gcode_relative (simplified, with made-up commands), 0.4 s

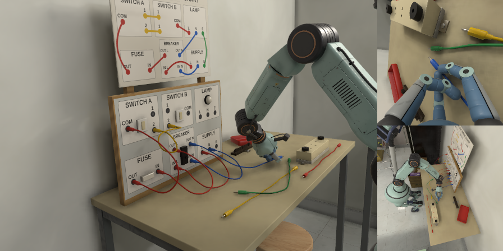R 411 -257 25, -11 -70 -71, 17 69 -70, 13, tips 0 28 101, 7 -1 141, -7 0 141. Base. Camera -84 804 425, 65 -73 -21, -75 -66 -6

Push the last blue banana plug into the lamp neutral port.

G91 G1 X21.4 Y23.9 Z49.7 A0.2 B-7.2 C19.8 S10.7
